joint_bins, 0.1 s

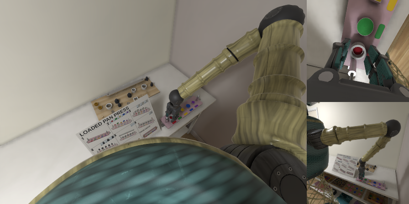R joints 110 49 23 127 -116 -41 -25, 495 -302 48, 1 1 -100, -96 -29 -1, 46. Torso joints 833. Base. Head -20 54. Camera 119 -26 851, 55 -20 -81, -34 -94 0

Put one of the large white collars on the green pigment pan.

135 128 126 131 134 127 125 106 128 128 128 128 128 128
